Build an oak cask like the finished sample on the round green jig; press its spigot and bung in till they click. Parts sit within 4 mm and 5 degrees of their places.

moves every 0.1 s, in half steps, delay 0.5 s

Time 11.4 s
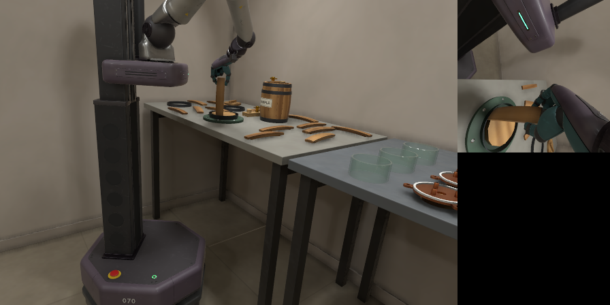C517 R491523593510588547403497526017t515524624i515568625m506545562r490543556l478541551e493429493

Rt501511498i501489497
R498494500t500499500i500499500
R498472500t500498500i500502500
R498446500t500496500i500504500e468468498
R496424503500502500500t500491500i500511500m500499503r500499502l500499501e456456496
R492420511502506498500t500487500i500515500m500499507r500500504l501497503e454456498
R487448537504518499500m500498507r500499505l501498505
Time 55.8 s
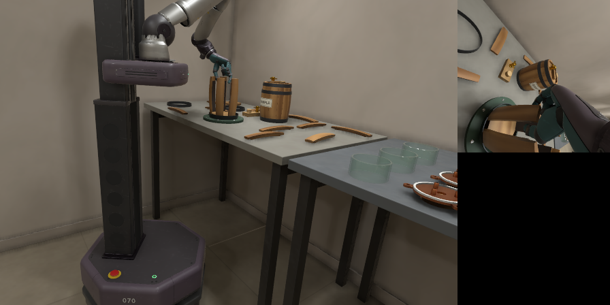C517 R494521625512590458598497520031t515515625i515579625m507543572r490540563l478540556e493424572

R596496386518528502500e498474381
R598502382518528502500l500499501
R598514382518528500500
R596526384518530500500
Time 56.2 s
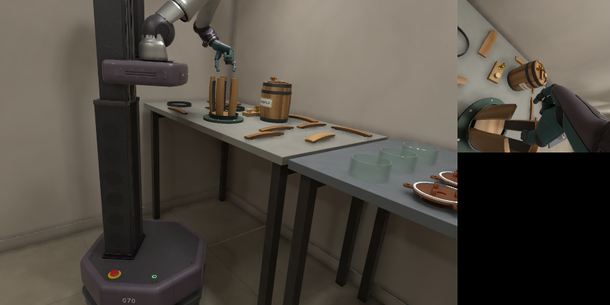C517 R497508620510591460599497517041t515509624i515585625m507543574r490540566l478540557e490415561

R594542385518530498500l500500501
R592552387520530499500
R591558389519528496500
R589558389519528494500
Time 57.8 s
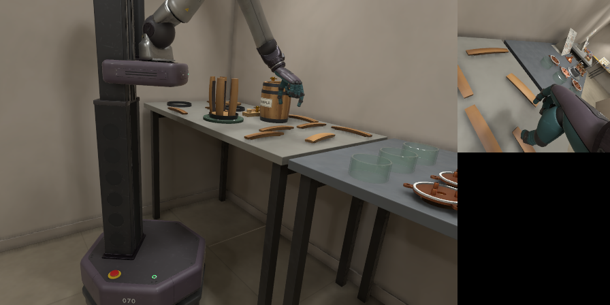C517 R564536543502600503585500447040t515509624i515585625m507543574r490540566l478539560e496426502

R507538491
hold
hold
hold
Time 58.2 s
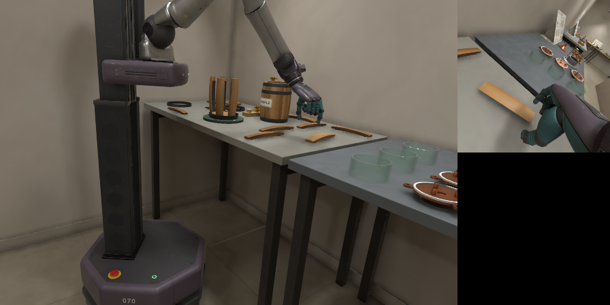C517 R579548525509599511575501433040t515509624i515585625m507543574r490540566l478539560e500438494

hold
hold
R500498502
hold
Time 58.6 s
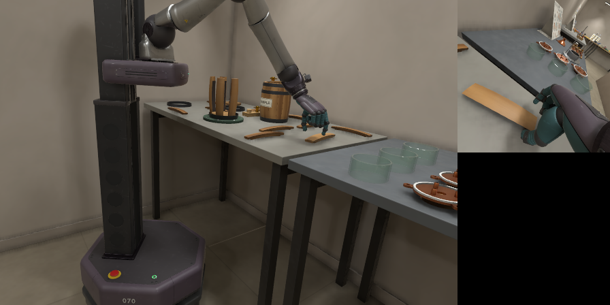C517 R582556521512598513572501431040t515509624i515585625m507543574r490540566l478539560e503445493

R500498502
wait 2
R498516502t500505500i500495500
R496532501e510530497
R496542501i500495500
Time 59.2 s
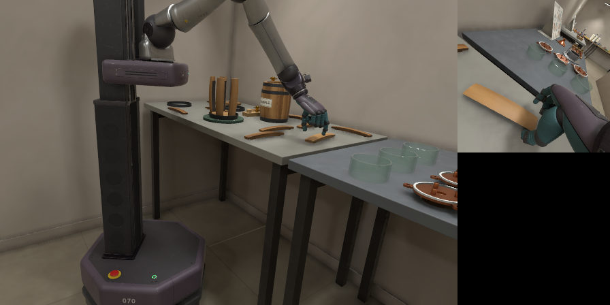C517 R583556521512598513572500431040t515509624i515585625m507543574r490540566l478539560e503445493

R496538499t500504500i500495500
R496524499i500495500
Rt500503500i500495500
Rt500504500i500495500
Rt500504500i500495500
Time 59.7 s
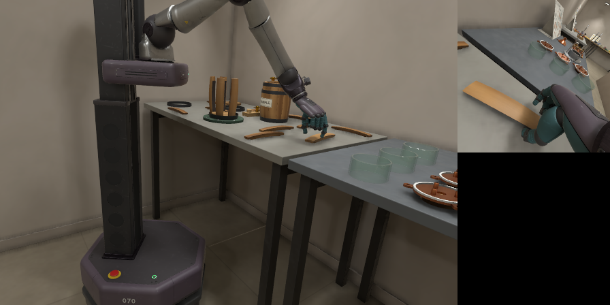C517 R582560521512598513572500431034t515513624i515581625m507543574r490540566l478539560e504447493

Rt500504500i500495500
Rt500504500i500495500
Rt500504500i500495500
R498494500t500504500i500495500
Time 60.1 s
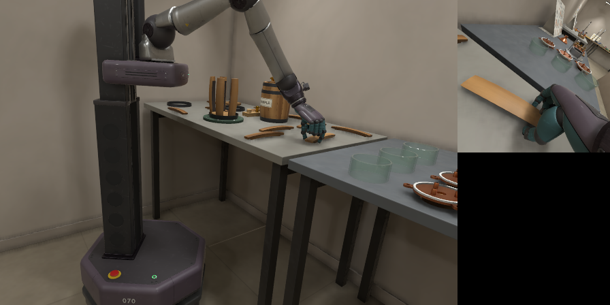C517 R582564521512598513572500431028t515516624i515575625m507543574r490540566l478539560e505451493

R500474500497500504500i500496499
R502450502493500505500t500508499i501492498m500500498r500500498l501500498
R503424506491500509500t501514497i502487496m500500497r500500497
R505410509489500511500t501515496i502487496m500500497l501501497e487446521
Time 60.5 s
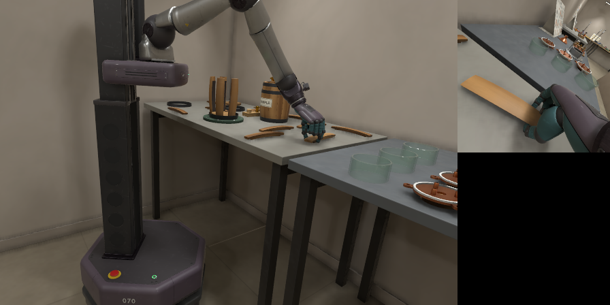C517 R582564521512598513572500431021t515520624i515570626m507543574r490540566l478539560e505451493

R507402511486500512500t501516496i502485496m500500497r500500497
R510402513486500512500m500500497r500500497l501500498
R516404518486500514500t500510498i501490498m500500497r500500497l500500498
R521406521484500516500t501511498i502488498m500500497r500500497l500500498
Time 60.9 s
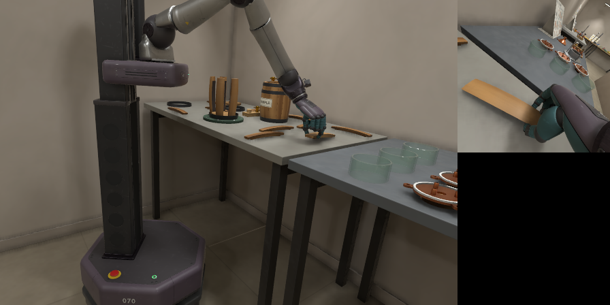C517 R582559521510599510572500431020t515521625i515568625m507544574r490540565l479539559e505448494

R528414530482500518500t501513498i502487497m500500497r500500497l500500498
R532422534479500519500t501514497i502485496m500500497l500501498
R524426531484500516500i502486496m500500497r500501497l500501498
R514424520489500511500t502514497m500500497l500501498
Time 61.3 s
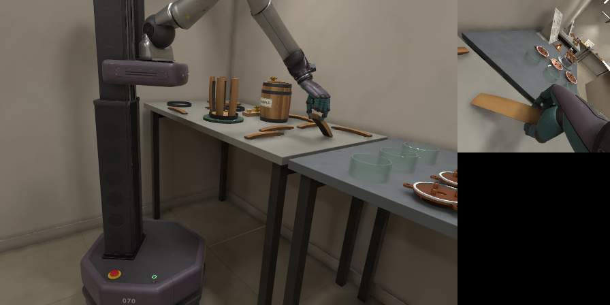C517 R584542523502600502572500431018t515523624i515567625m507544570r490540562l479540556e502438498

R505428507m500501498l500501498
R500438500
R498462498t501514497m500501499r499502499
hold
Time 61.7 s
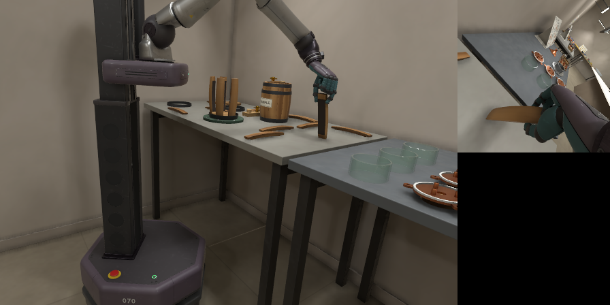C517 R589527528491599491572500431017t515523624i515566625m507544566r490540559l479541553e504434506

hold
hold
R498498500
hold
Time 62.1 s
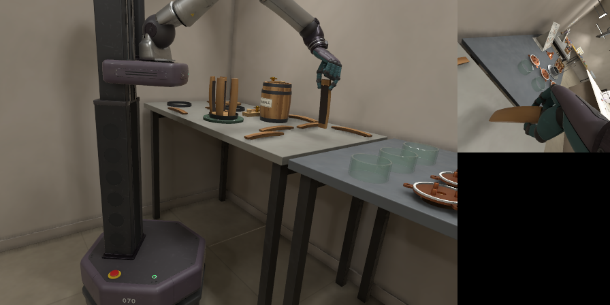C517 R590515530488598488572500431017t515523624i515566625m507545563r490541557l478542551e504431511

R491498511502500502500t502519495i503481494
R476498531503500506500t502521494i503480493
R456498561506500513500t502522494i503479493
R434498588510500519500
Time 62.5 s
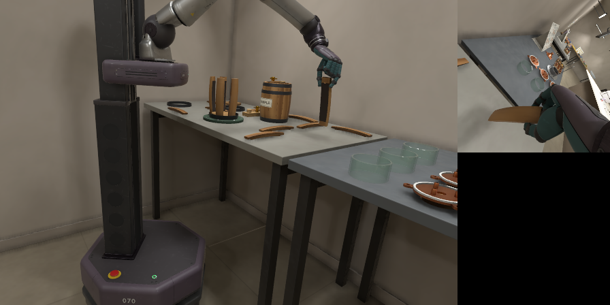C517 R590514529488598488572500431017t515523624i515566625m507545563r490542556l478542551e503430511

R419498608511500524500
R410498617511500526500
R405498621509500523500
R405498623507500521500
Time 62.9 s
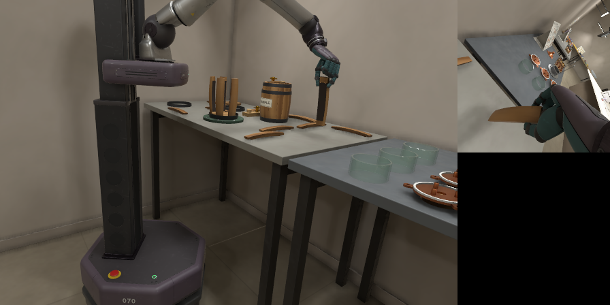C517 R588514533486598489572503431017t515524624i516566625m507545563r490542556l478542551e503430511

R405498623504500519500
R405498623500498516500
R403498624496498512500
R401496624493496507500
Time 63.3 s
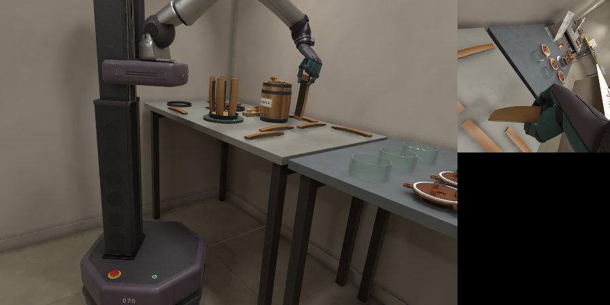C517 R573514553472596495570517431017t515524624i516566625m507545563r490542556l478542551e503428516

R401496624490496503500
R403496622488496498500
R408498619486496496500
R417498610485496494500
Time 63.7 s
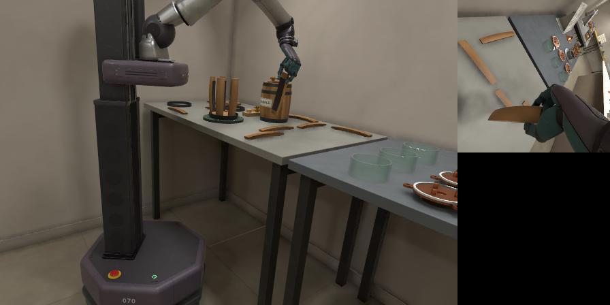C517 R556514575462592496568526432017t515524624i516566625m507545563r490542556l478542551e505428525

R425498607483494492500
R430498606481494489500e467518627
R432498604481494489500e446508634
R433498596481494487500e432504630
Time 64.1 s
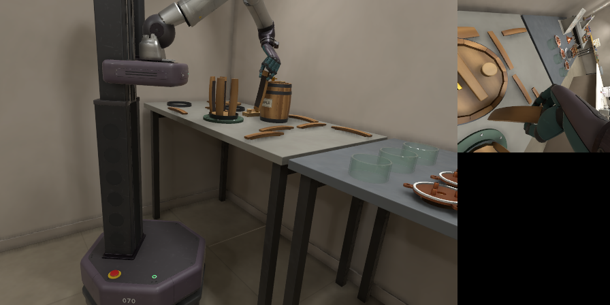C517 R539513598461592489570522432017t515524624i516566625m507545563r490542556l478542551e506428541

R437500568485494490500e438500601
R438504530489496492500
R444508493495498495500
R453510472
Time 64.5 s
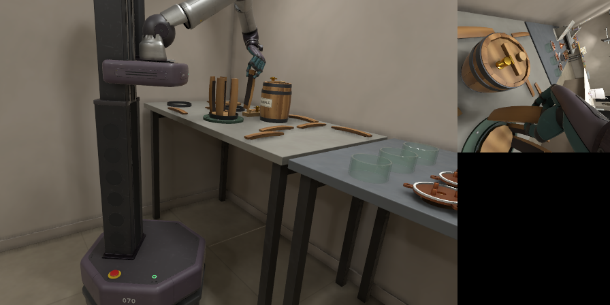C517 R526513618466591478573510432017t515524624i516566625m507545563r490542556l478542551e503431562

R464508467
R473506472
R482504482
R489500489
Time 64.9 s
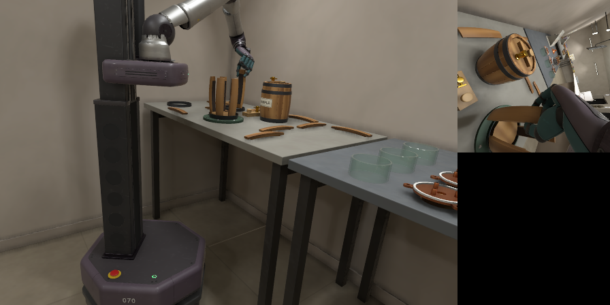C517 R515514629473591468575500434017t515524624i516566625m507545563r490542556l478542551e493431581

hold
hold
hold
hold
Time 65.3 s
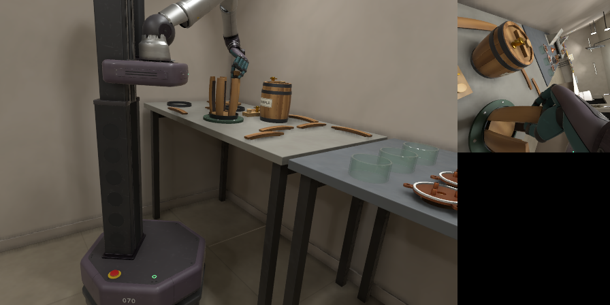C517 R509516624473591468576499434017t515524624i516566625m507545563r490542556l478542551e492428578

hold
hold
R499500496
hold
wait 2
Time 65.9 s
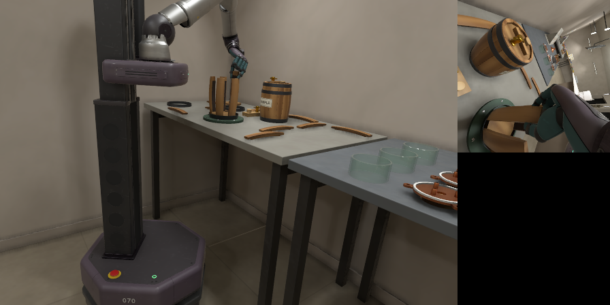C517 R509516623473591468575499434017t515524624i516566625m507545563r490542556l478542551e492427578

R495500493
R491504491
R493506491
R495506495
R496510497
R498514498
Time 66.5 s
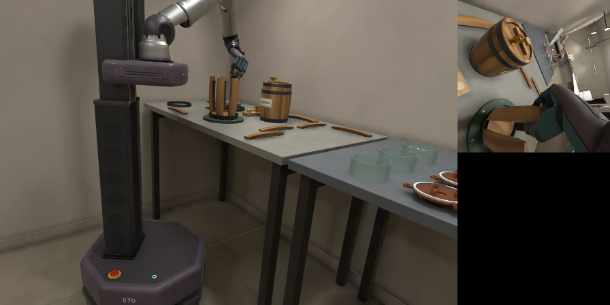C517 R509516623473591468575499434017t515524624i516566625m507545563r490542556l478542551e492427577

R498512498
hold
hold
hold
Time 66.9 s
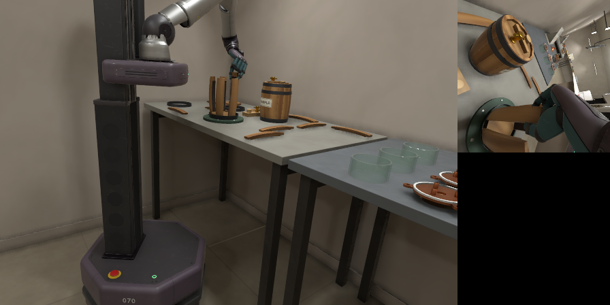C517 R508518622473591468575499434017t515524624i516566625m507545563r490542556l478542551e492427577

R498504500498500500500
R500510500
R500516500498500502500
R500516500498500502500
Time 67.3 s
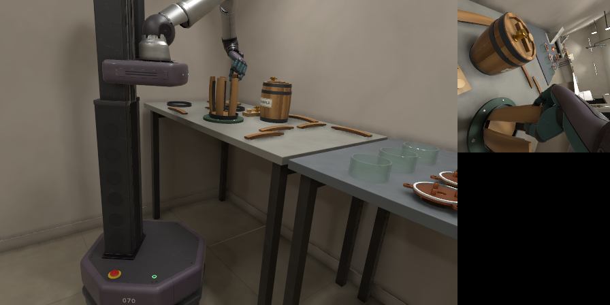C517 R508520622473591468575499434017t515524624i516566625m507545563r490542556l478542551e493428578

R500512500
R498508500
hold
hold
R498498498
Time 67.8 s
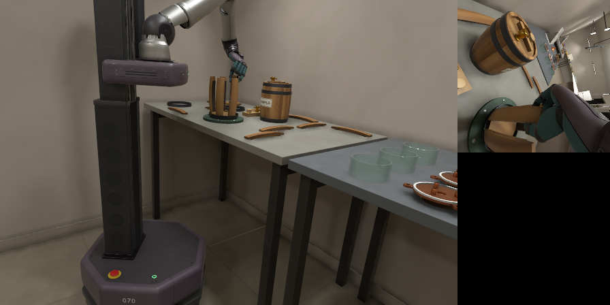C517 R508521622473590467576499434017t515524624i516566625m507545563r490542556l478542551e493430579

hold
hold
Rt501511498i501489498
R498494498t501500500i500499500
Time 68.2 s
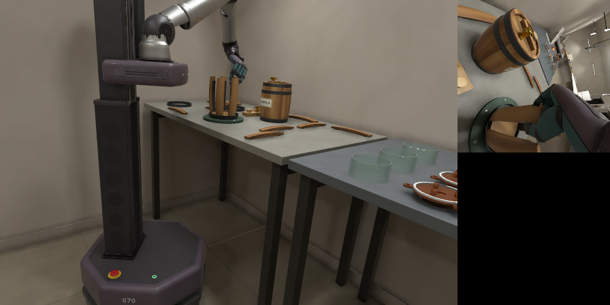C517 R508523622472590466576499434017t515524624i516566625m507545563r490542556l478542551e494431580

R498472498t500498500i500502500
R498444498t500498500
R499418494500496498500i500501500
R504410488502490498500i500502500m500500501e465442473
R512430471504474497500t500501500i500502500m500499504r500500503l501498502e457430460
R525460451509456495500i500502500m500499506r500499504l501497503e459426440
R538484428511438493500i500502500m499500506r501497504l501498506
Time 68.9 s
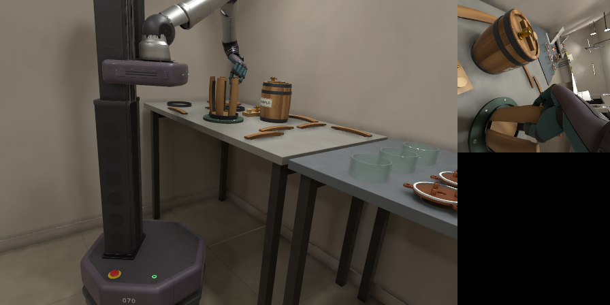C517 R508522622472590466576499435019t516522624i515568626m507545563r490542556l478542551e493430579

R545494415515424494500t499500500m499500506r500499505l500499504
R548500408517416496500m500500505
R547506405519414496500m500500502r500500504l500500502
R546518407520414499500m500500502r500500502
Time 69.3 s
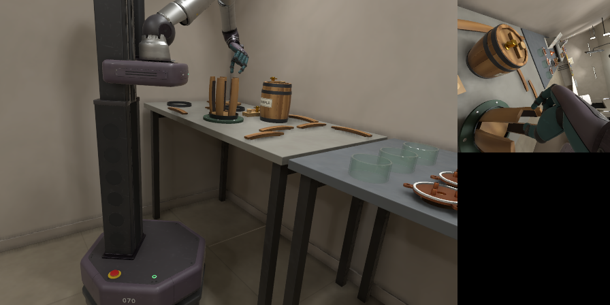C517 R509508621476591466580499440021t516521624i515569625m507545564r490542557l478541551e488421574

R544532411520414503500m500500502r500500502l501500502
R543546415520412505500r500500502
R543554417517412506500l500500501
R543558417517412510500l500500501
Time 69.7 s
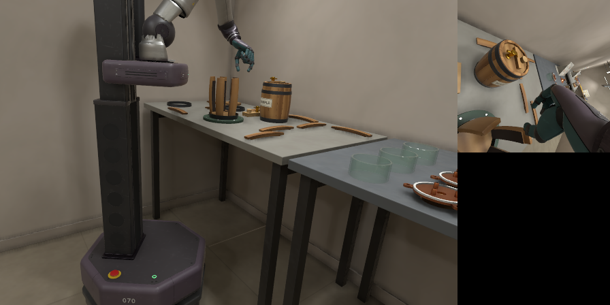C517 R518507607494594467598499479021t515522624i515572625m506544572r490541563l478539557e481406555

R543558417516414514500
R547558415514414516500
R549556416514414516500
R551558418510414515500
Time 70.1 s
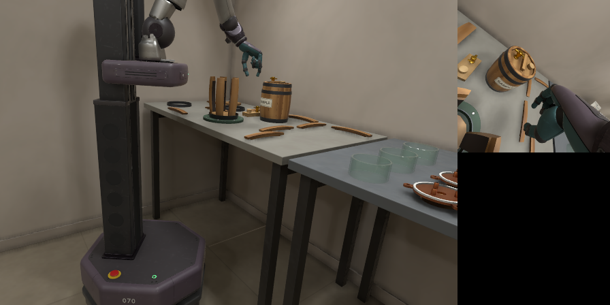C517 R528512591508597479595499532021t515522624i515572625m506544574r490541565l479539559e470398535

R549560418508414517500
R547560417504412519500e603588485
R545560417501412520500
R545560419497412520500
